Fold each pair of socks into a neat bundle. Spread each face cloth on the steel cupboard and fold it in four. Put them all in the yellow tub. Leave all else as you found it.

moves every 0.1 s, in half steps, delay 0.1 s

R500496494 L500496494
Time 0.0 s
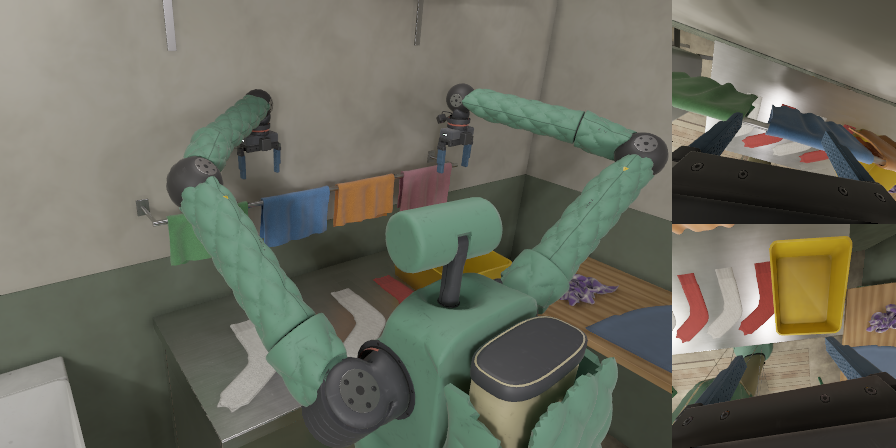C524 R595619630500600500577500563110e695584554 L444627625500600500577500563110e428591500

R496500496500502500500 L505496490
R490508495500506500495 L515498481500498500495
R480522496500514500500 L528498463
R469536496500522500495 L545498445500496500495e490488477
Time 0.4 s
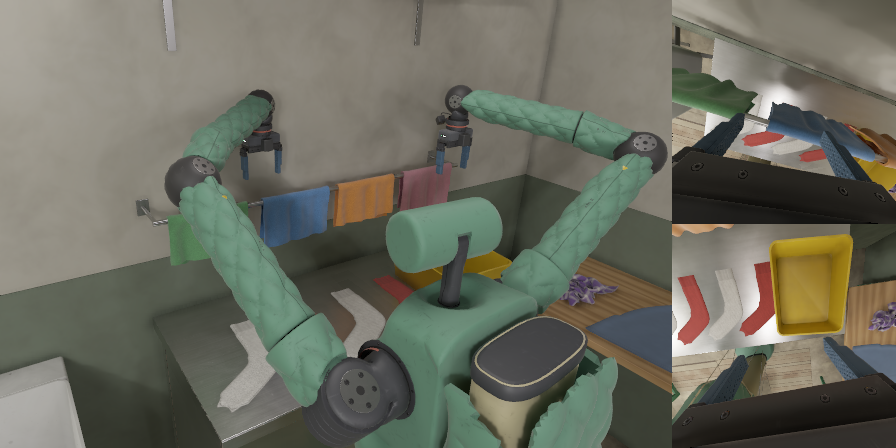C524 R594621630500600500579500561105e695583555 L446627623500600499577500564105e428591499

R461546496500528500500 L555496433501494499500e489480467
R458550496503532500496 L559498429501494499496e491480467
R455556495501534501500 L564500427500494500500e491484470
R455554495501532501495e459482532 L562502432500494500495e494486476
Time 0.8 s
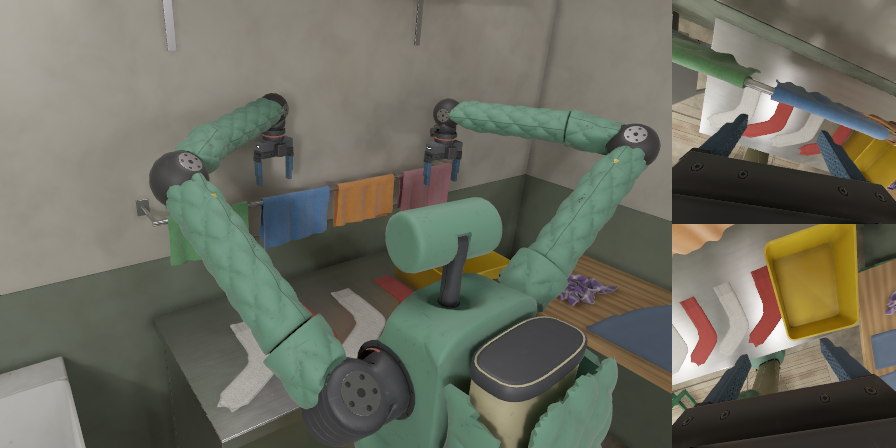C524 R585632630500600500591500542096e690579556 L458627610500600500574500567096e424585489

R455556498500532500500e460490542 L562502434499494499500e497486479
R453556500500532500495e459496546 L558504439499494499495e498488480
R451558497501532501500e457494548 L557506441499492499500e501488483
R448562494501532501494e462510559 L556510440500490500494e502488485
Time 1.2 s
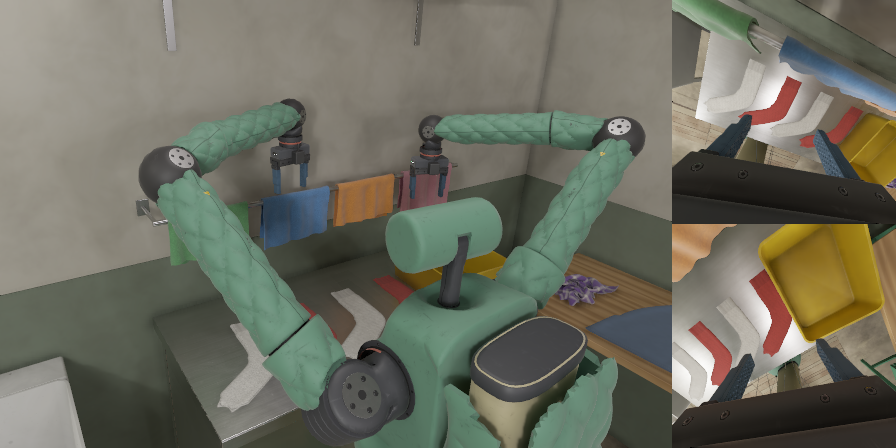C524 R574646630500600500599500516086e681575563 L473629596500600500570500571086e422580479

R444564492501534501500e458514566 L556520440500488500500e501490486
R442568493500532500495 L556532443500488497495e502494490
R441564495500530500500e440496556 L554546447500488497500e500498497
R441562492501530501495e447512563 L550556448500488500495e500500503
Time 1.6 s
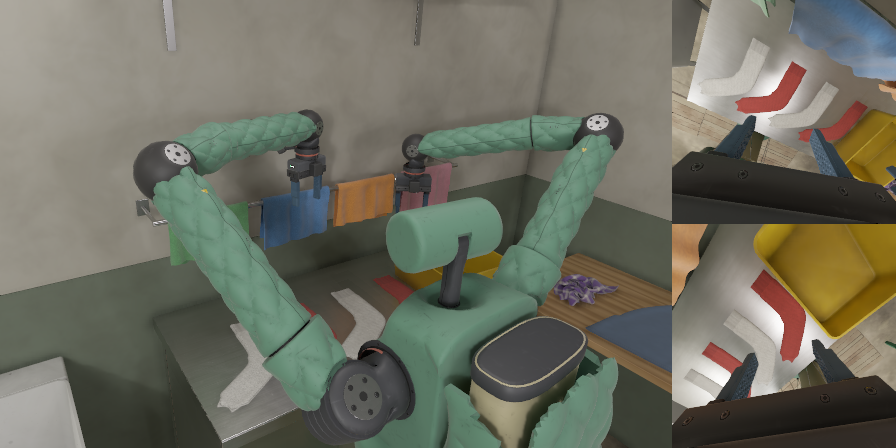C524 R563659629501600500600499495075e674575570 L484634585500600500565500576075e422577474

R444558492500530503500e444508557 L549560452500488500500e502502509
R445558494500528503496e445516562 L548566455499490499496e502504511
R448556494501526501500e444518560 L546570458499490499500e504508516
R452554495501526501495e441514554 L541572462500490500495e503510521
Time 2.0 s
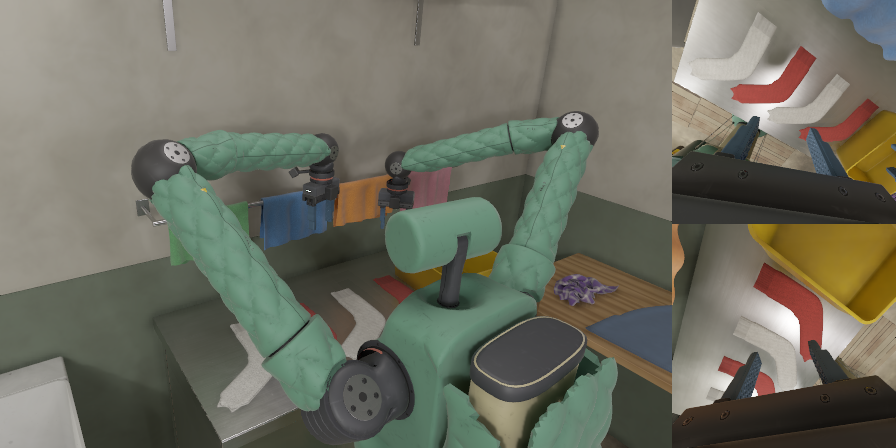C524 R551673628500600500596500474066e663576581 L494648576500600500558500581066e423575472

R451552494500526500500e439512551 L538574462500490500500e503510524
R451552494500524500496e447528560 L537576463501490499496e506510527
R455552495501524501500e451534559 L537578466501490499500e507512531
R458552498501524501495e455540558 L534578469499490499495e510514534
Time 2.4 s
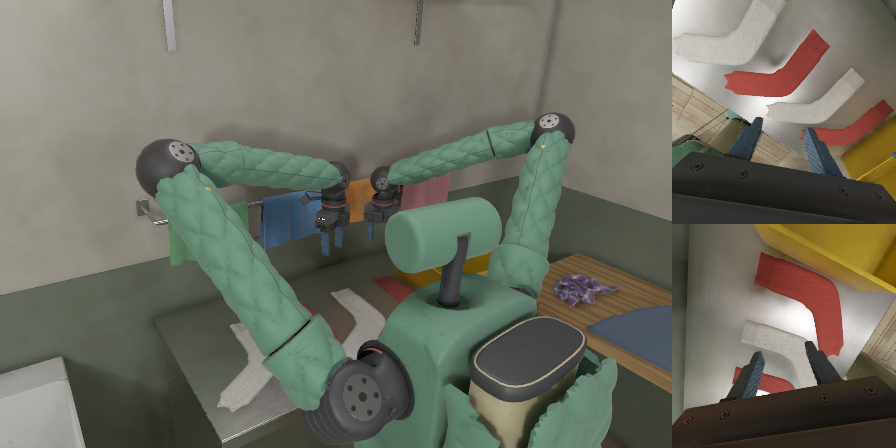C524 R540686628501600500589499454057e651581593 L503668568500600500551500586057e424576476

R458552498500526503500e448534553 L534578469499490499500e511514539
R459554497500526503495e444528549 L531580471500490500495e514516542
R460554498500526500500e448540553 L529580473500490500500e515516546
R460558501500526500497e452552558 L527584473501490499497e517520547
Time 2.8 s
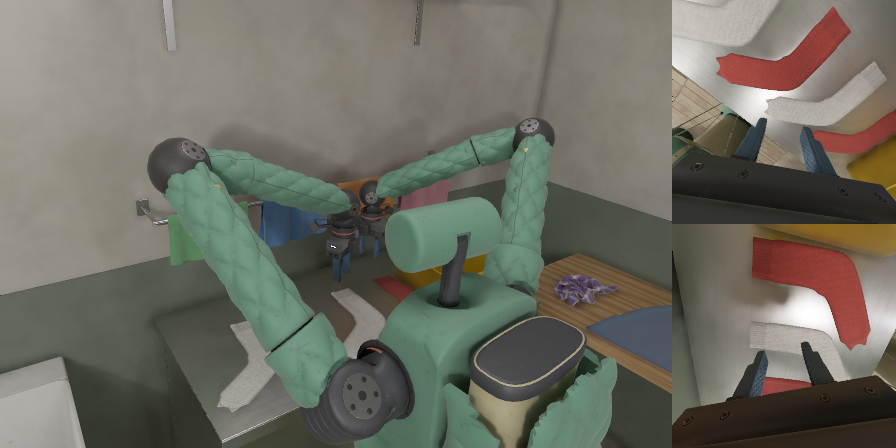C524 R532697628500600500580500440047e644585599 L510683564500600500545500589047e427577481

R463560504501524501500e447542549 L525584477501492499500e518522549
R463564504501524501500e450550549 L525586477500492500500e521524555
R467564506501520501500e451552548 L521584478e520528557
R471564507500516500500e447542540 L519586480e519532559
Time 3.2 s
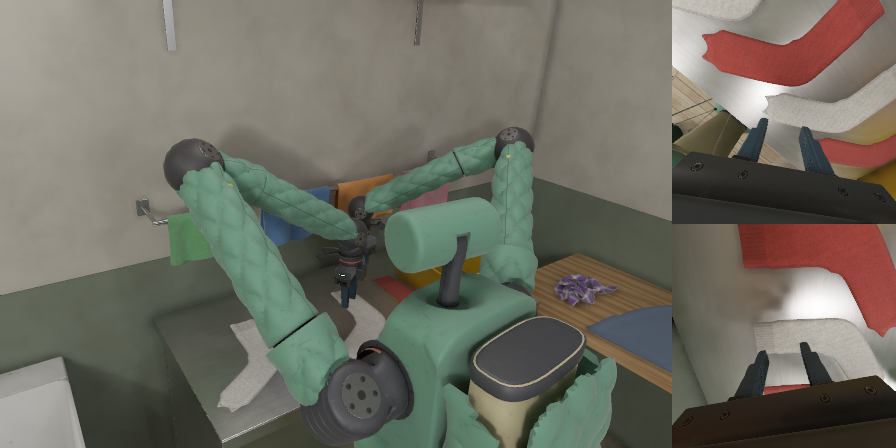C524 R524711629500600500567500426044e634594609 L515702559500600500539500592044e432579490

R471562507500512500500 L519586482e520536560
R473562509501512501496 L515586484501500499496e522540562
R476558509501512501500 L512584486
R477558508501512501500 L512586486
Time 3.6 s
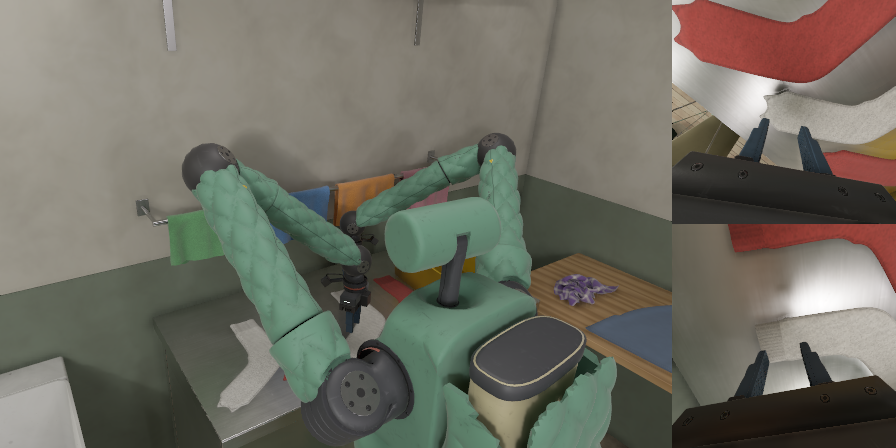C524 R518725632500600500560500420040e624600615 L519721556500600500539500592040e437584501

R483546508501508501500 L509568489
R490530507500506500500 L505546493
R496514501 L503522494
L502506496
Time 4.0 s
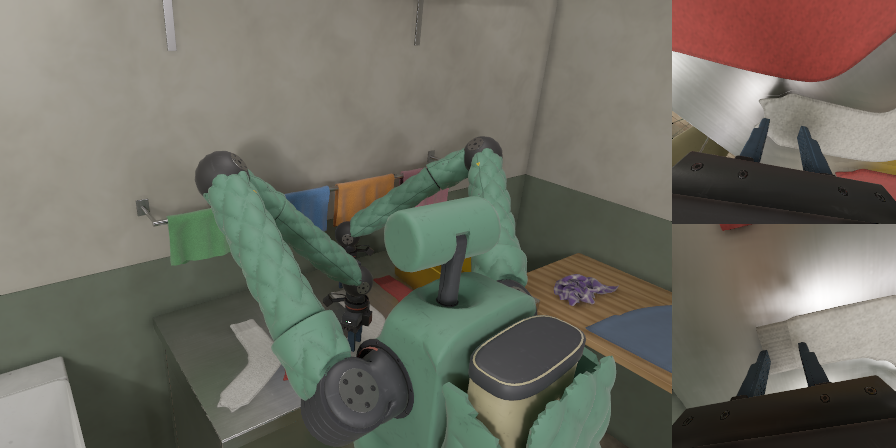C524 R514735634500600500555499416040e615604618 L520735555500600500539500592040e441591512

hold
R500496497
hold
hold
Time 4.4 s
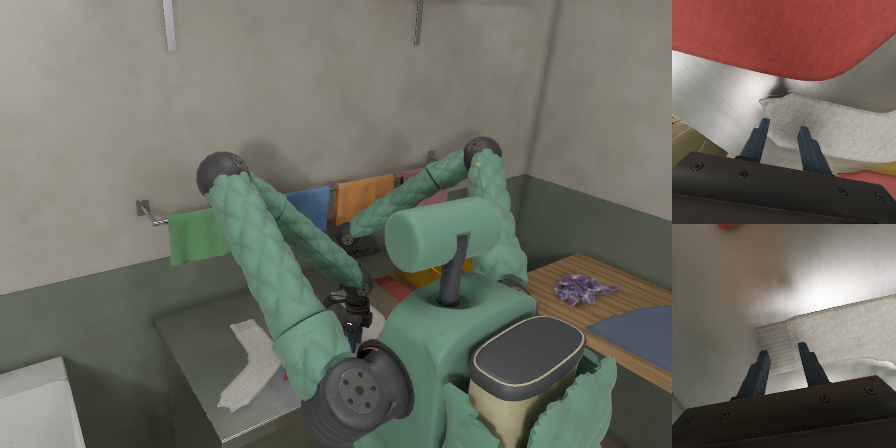C524 R515735634500600500555500416040e615604618 L520735555500600500539500592040e441591512

hold
R499494496 L499496496
R500492494 Le501506504
hold
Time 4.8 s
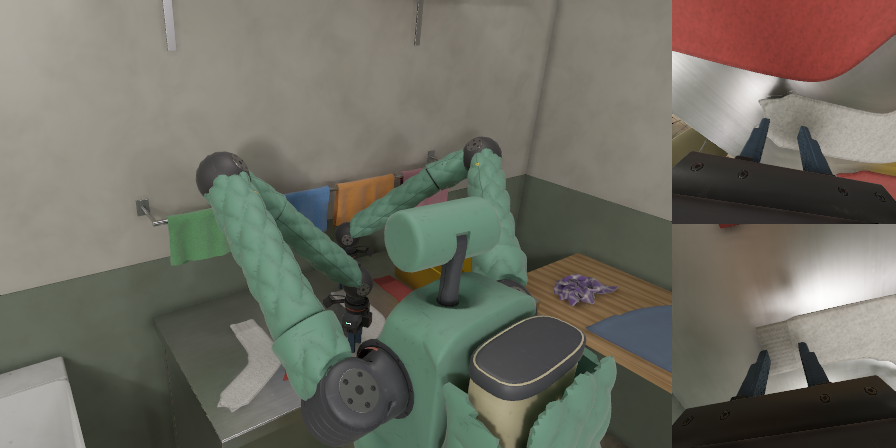C524 R514735634500600500555500416040e615604619 L520735555500600500539500592040e441591512

hold
hold
R499500499
R500504497 L501504499
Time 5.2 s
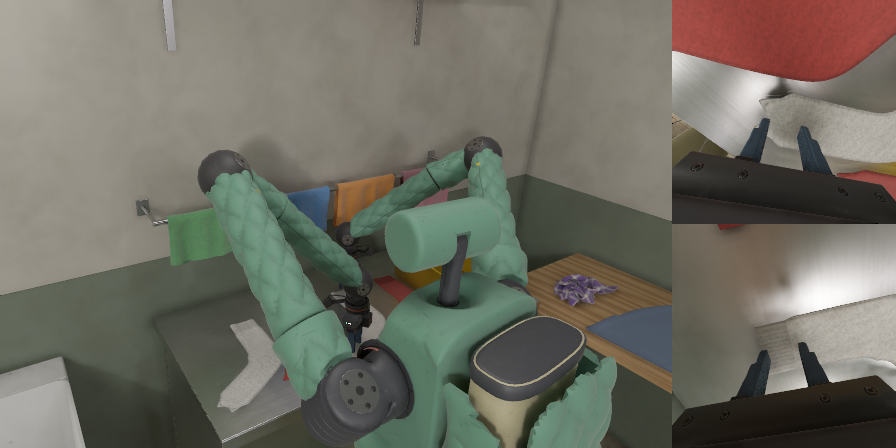C524 R515735634500600500555500416040e615603618 L520735555500600500539500592040e442590512

R502510496 L501510501
R503512494 L503512503
R502512493 L501510501
R500508494 L501506499
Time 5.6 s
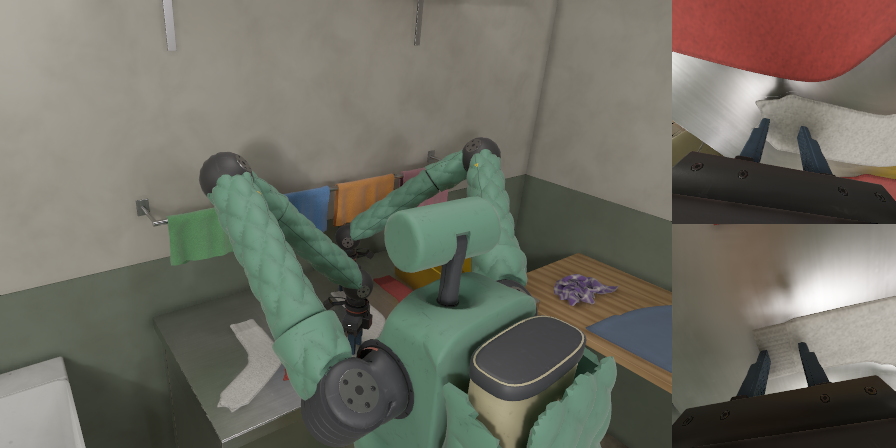C524 R515737633500600500555500416040e615604619 L521737556500600500539500592040e443592513

R499504496 L500504497
R500502497 L500502497
R500502497 L500502497
R500502497 L500502497
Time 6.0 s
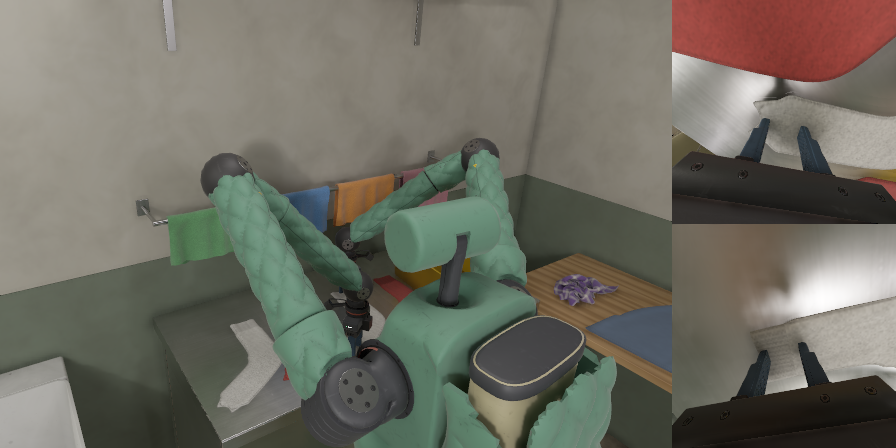C524 R515739633500600500555500416040e614605619 L521739556500600500539500592040e443593514

R500504497 L500504497
L499504499
R500502497
hold
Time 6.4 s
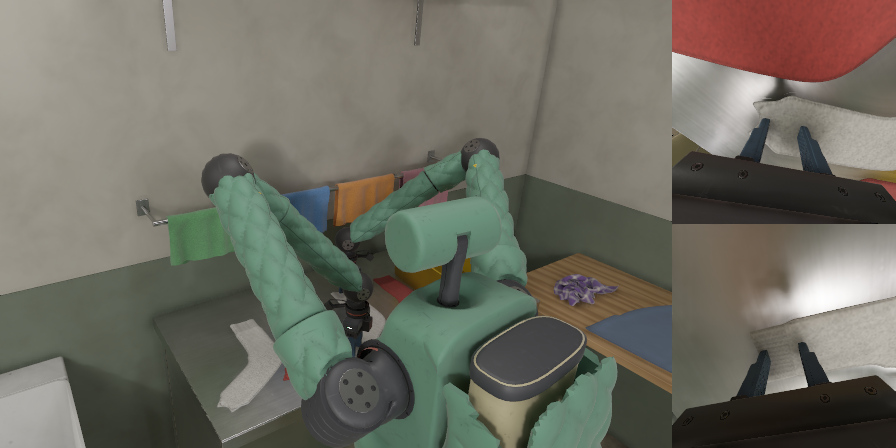C524 R515739633500600500555500416040e613605619 L521739556500600500539500592040e443593515

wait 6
R500502497500500500494 L500502497500500500494
R502502496
R503502494500500500490 L500502500500500500490
R505500493 L501502501
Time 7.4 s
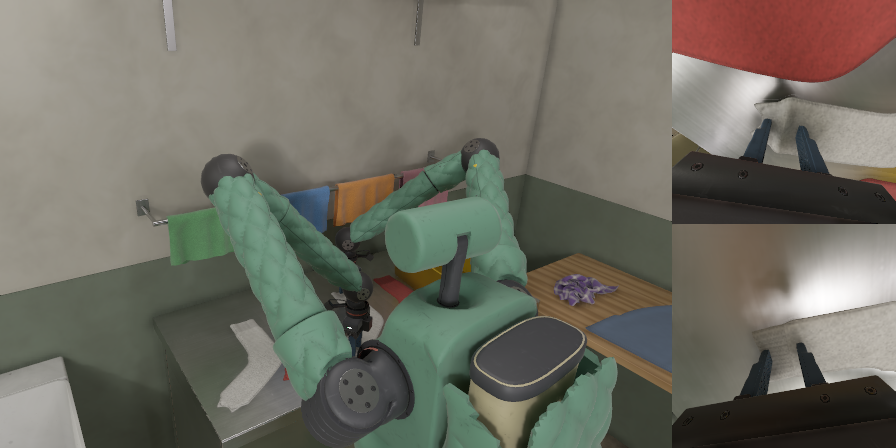C524 R515739633500600500555500416034e614605619 L521739556501600500539500592034e443593515

R503502492500500500494 L503502500500500500494
R503502492 L503502500
R503502492500500500495 L503502500500500500495
R503502492 L503502500
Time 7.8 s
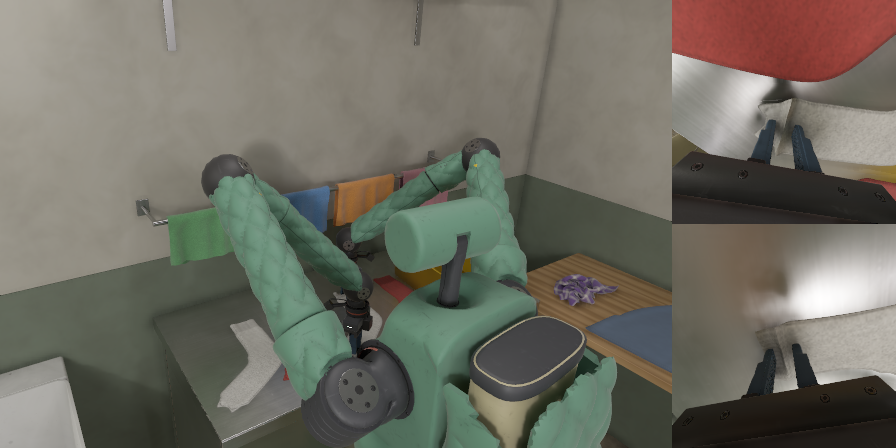C524 R515739632499600500555501416024e614605619 L521739557500600500539500592024e443594515

R503502492499500499495 L503502500500500500495
R503502492 L501502501
R505502493500500500495 L501502501500500500496
R505502493 L501502501
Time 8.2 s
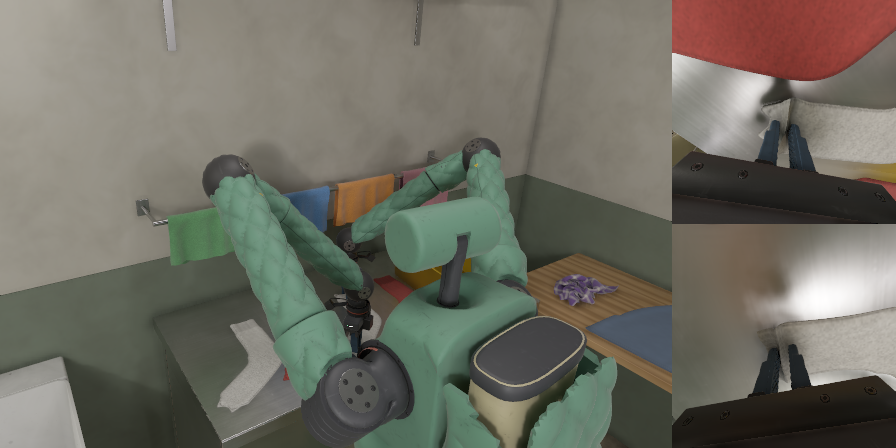C524 R516739632500600500555500416014e614605619 L521739558500600500539500592014e443594516

R503502492500500500497 L503502500500500500497
R503502492 L503502500
R503502492 L501502501500500500495
L501502501
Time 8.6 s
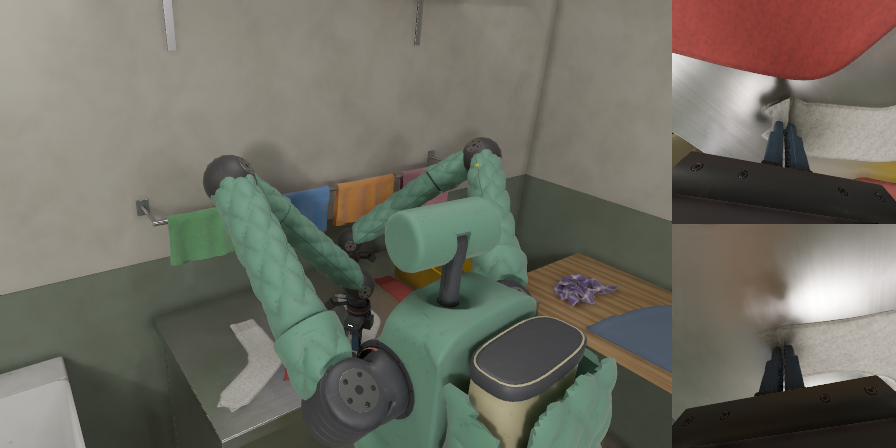C524 R516739631499600500555501416005e615604619 L522739559500600500539500592005e444594516

R503502494 L501502501
R503502494
L501502499
R502500496
